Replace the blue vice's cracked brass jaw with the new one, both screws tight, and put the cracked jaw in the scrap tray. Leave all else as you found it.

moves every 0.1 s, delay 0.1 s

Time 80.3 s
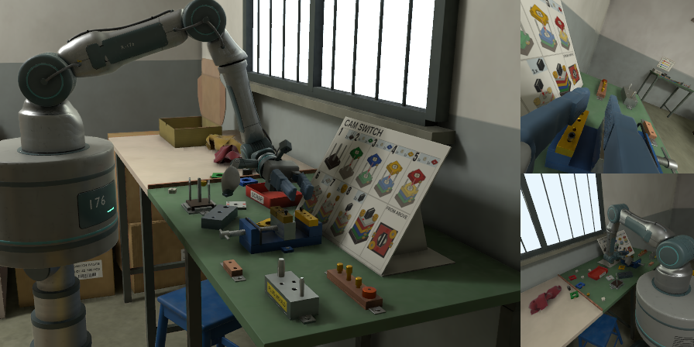C514 R520598569536518408408492462029e464497622

R483499478
R490499488
R495499496500501500500
hold
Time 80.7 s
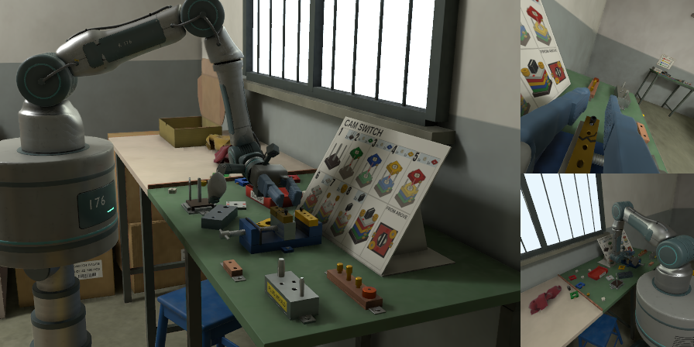C514 R516598562536518409408493462029e464495618

hold
hold
R502503498500500499493
R506508498500500499488
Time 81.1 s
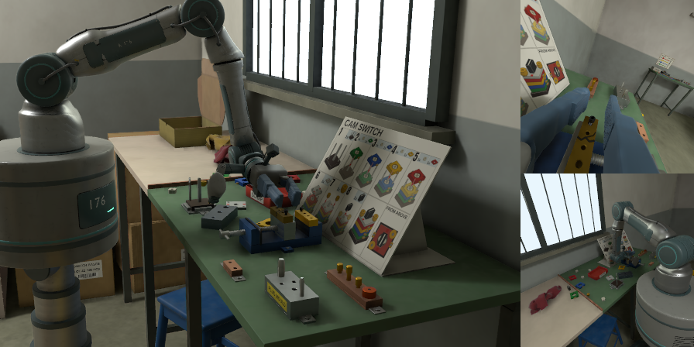C514 R516598562536518408408493463029e465496618

R506511498
R503509500
R500505500
hold
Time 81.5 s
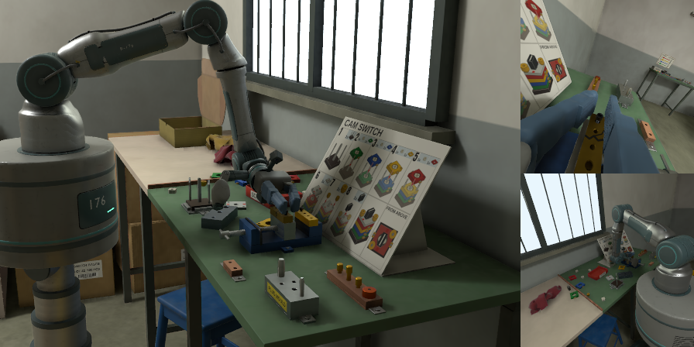C514 R518603562536517408407493463017e466500618

hold
R499499500500500500491
hold
hold
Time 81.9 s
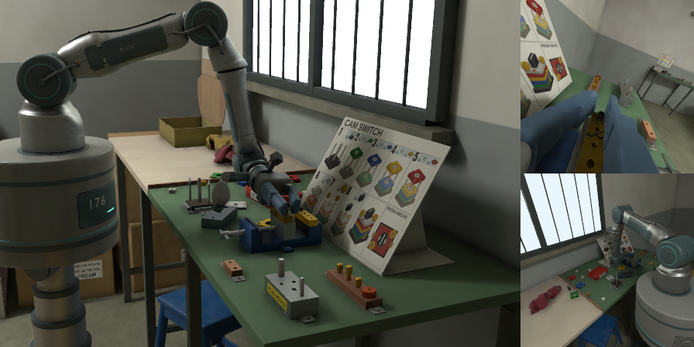C514 R518603562536517408407493463009e466501618

hold
R499497499
R499493499500500500497
R499487499
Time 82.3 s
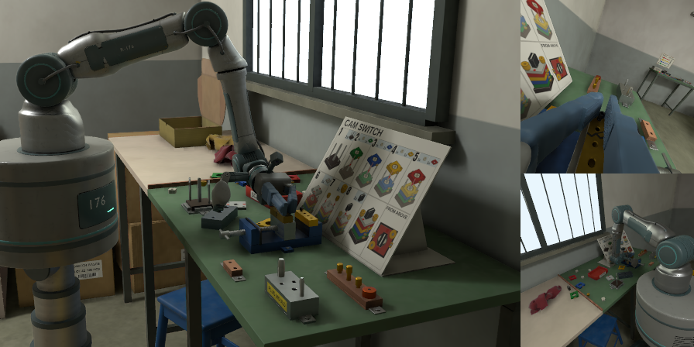C514 R518602562536517408408493463009e466500618

R501483500
R504482502
R515488506
R526494510
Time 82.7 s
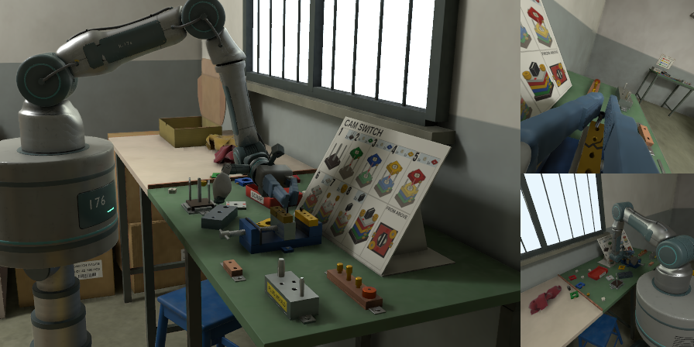C514 R520596563536517408408493463008e464495618

R531500512
R530501512
R520505509
R509508505
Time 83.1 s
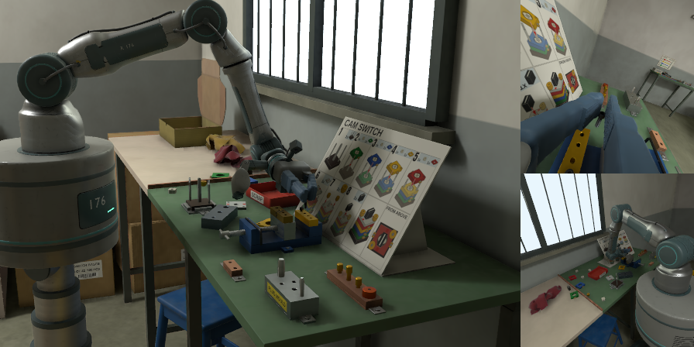C514 R533597568535517408407493463008e466501621

R501507501
hold
hold
hold
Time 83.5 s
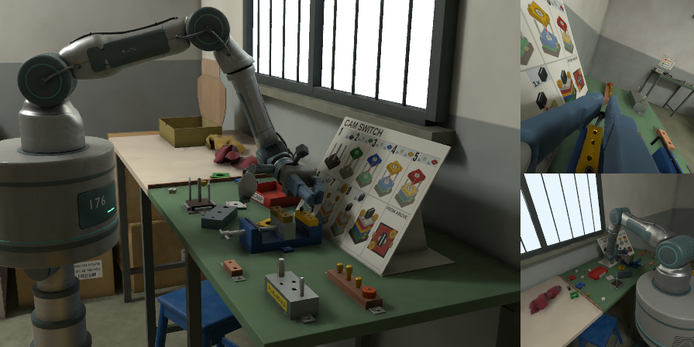C514 R534599569536517408407493463008e467503621

hold
hold
hold
hold
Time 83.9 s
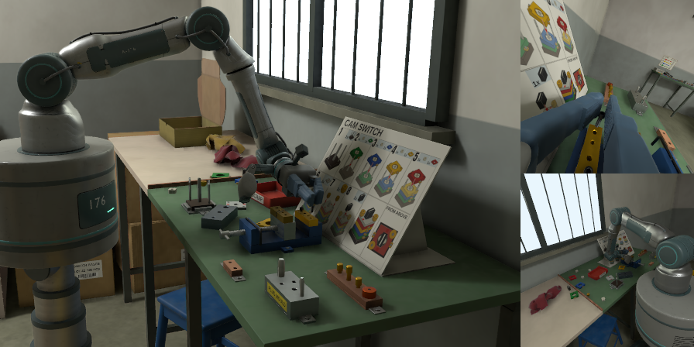C514 R534599569536517408407493463008e467503621

hold
hold
hold
hold
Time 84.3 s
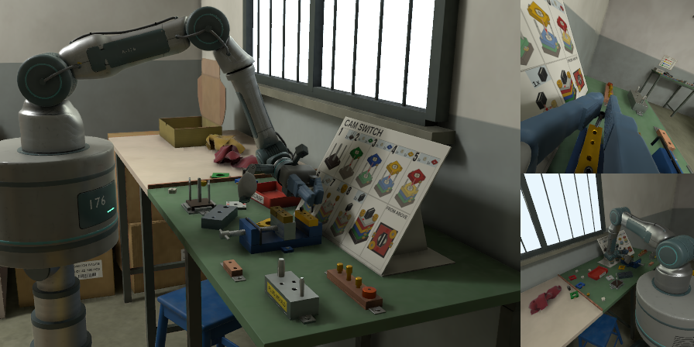C514 R534599569536517408408493463008e467503621

R498501500
R498503501500500501500
R498505501
R498505501500499501500
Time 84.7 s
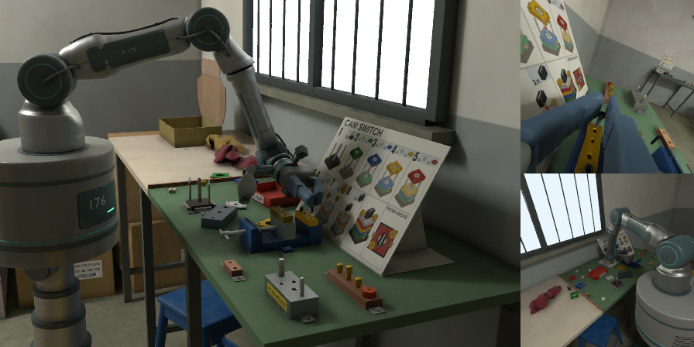C514 R534600569536518408408492463008e467504622

R499504500
R499502498
R499501497
R499501497
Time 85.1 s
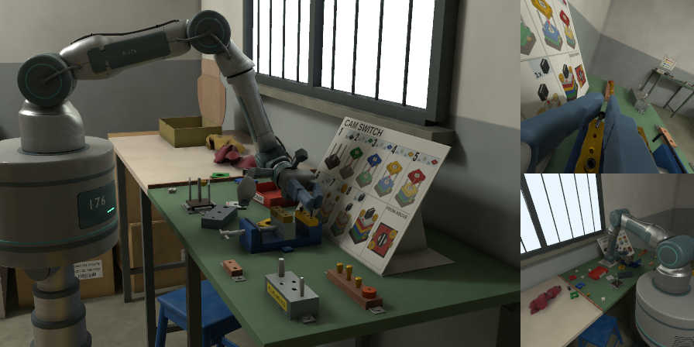C514 R534603569536518408408491462008e467506621

R499501499
R499503500
R499504500
R499506500
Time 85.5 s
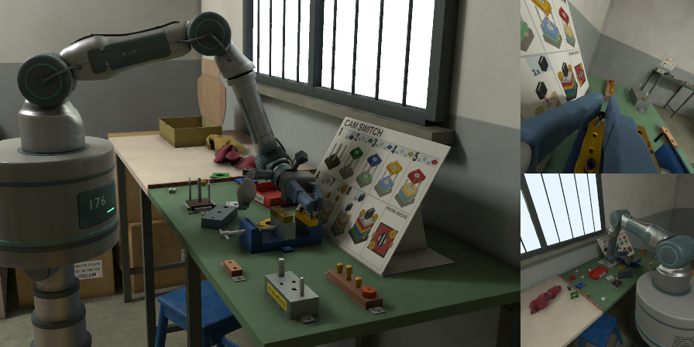C514 R534604569536518408408492462008e468507621

R499506500
R499506500
hold
R498500499
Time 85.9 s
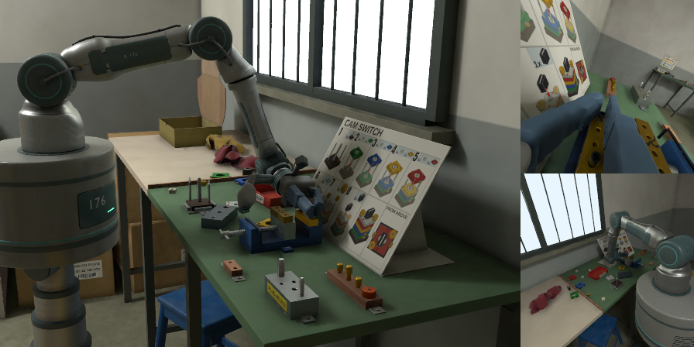C514 R534607569536518408408491462009e469510622

hold
hold
hold
hold
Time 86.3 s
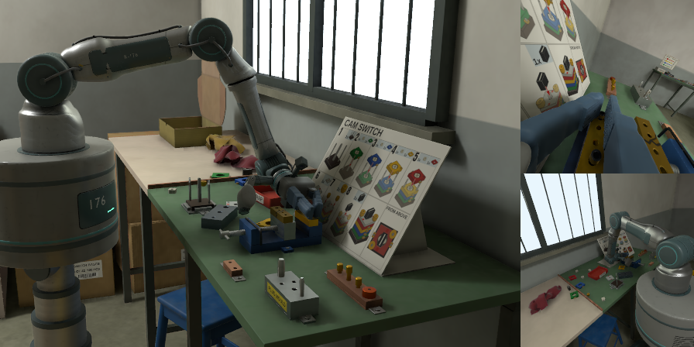C514 R534607569536518408408491462008e469510622

hold
R499498499500500500514
hold
hold
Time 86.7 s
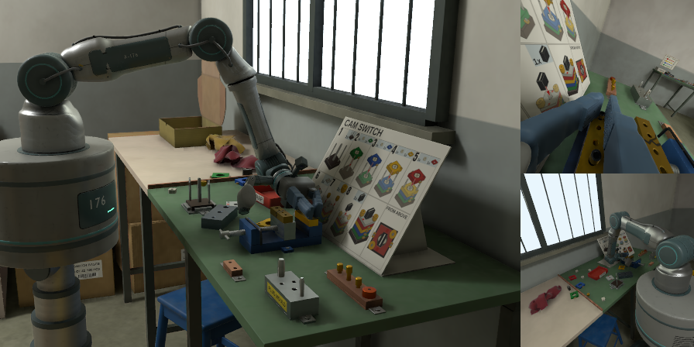C514 R534607569536518408408491462008e469510621

hold
hold
hold
R499498500
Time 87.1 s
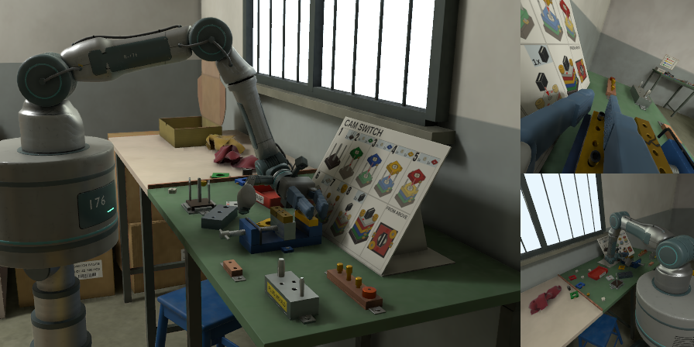C514 R534607569536518408408491462022e469510621

R497497499
R496493499
R496488499
R496486499506501502500
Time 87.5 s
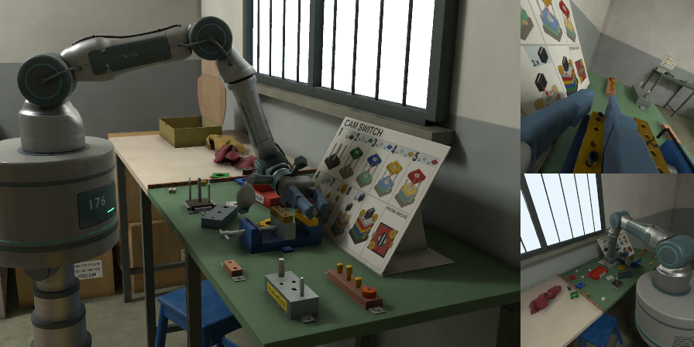C514 R533606568536518409408491462022e468507621

R496488500515502505500
R495491501524502508504
R494497502531503510500
R494500503535503511506
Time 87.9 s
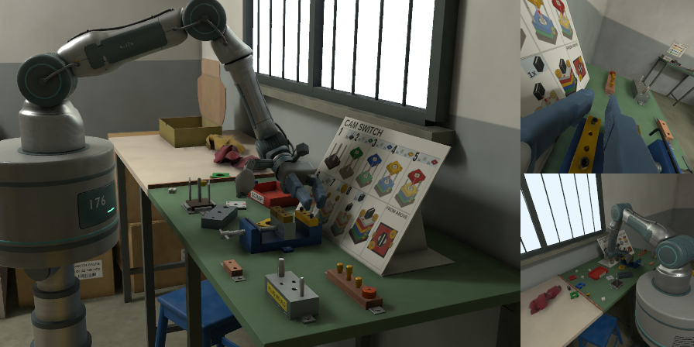C514 R532602569532542415408492462022e462489616

R495502504536503511500
R495502504535502511509
R496501504534501510500
R496501503533501510509
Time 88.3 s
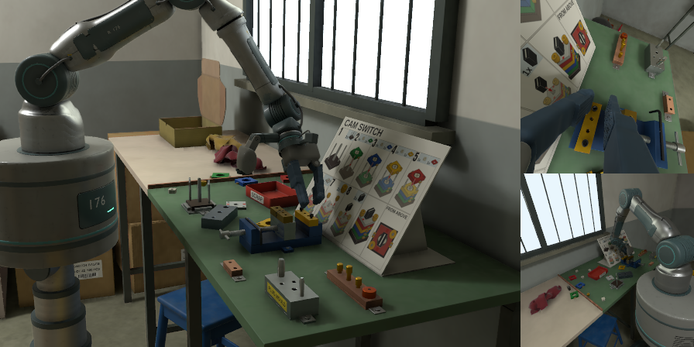C514 R530603571517585450408496462031e455476604

R496501503532501510500
R496502503531501510500
R497502504527500508500
R497501504521500506500
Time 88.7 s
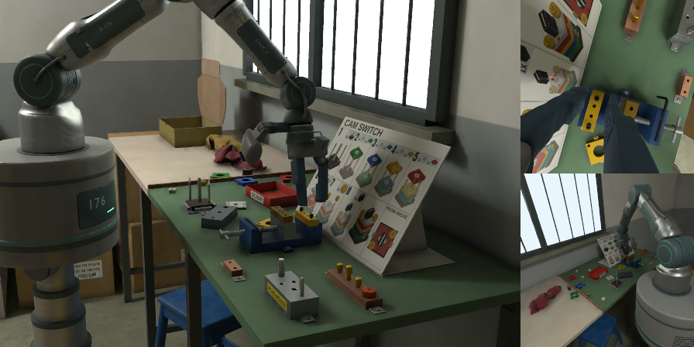C514 R529603572505599485407499462033e454477591

R497500503513500504500
hold
hold
hold
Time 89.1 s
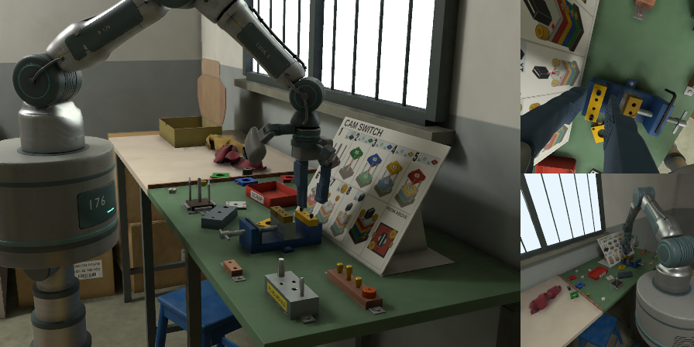C514 R529604573500600500408500462033e455479588

hold
hold
hold
hold
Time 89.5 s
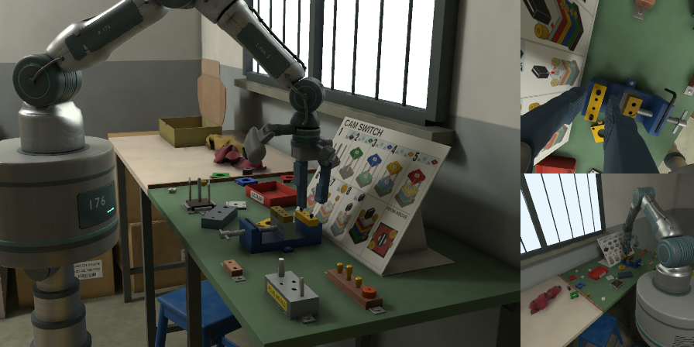C514 R529604573500600500408500462033e455479588

hold
hold
R500499499
R502500496
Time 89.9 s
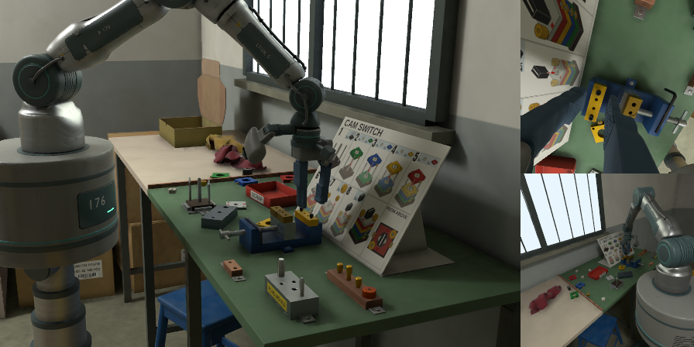C514 R529604573500600500408500462033e455479588

R504503493
R507508490500501499500
R508513489
R506513493500501500500
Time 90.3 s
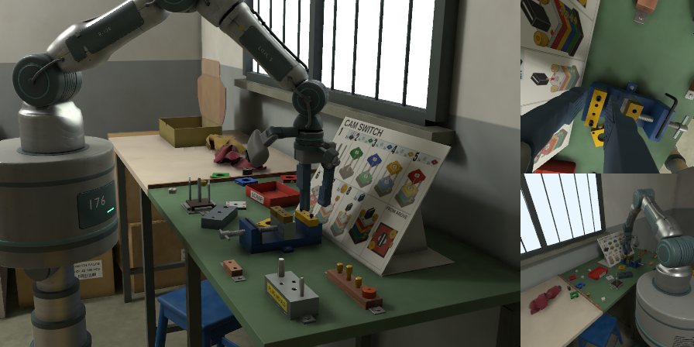C514 R531607570500600500407500463033e457484586

R502511498
R502505504
R504501508
R501498512
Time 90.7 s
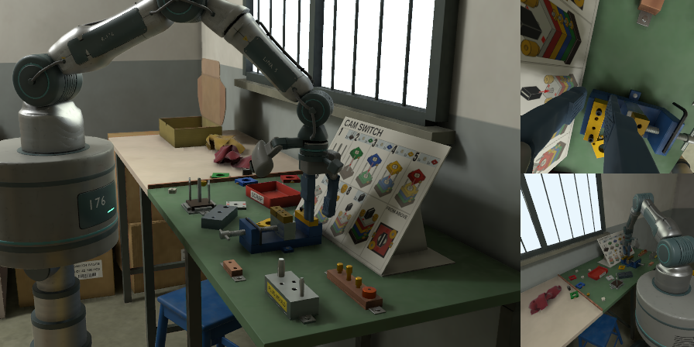C514 R533611569500600500407500463033e459487586

R497498516
R495498520
R494499520
R494498512
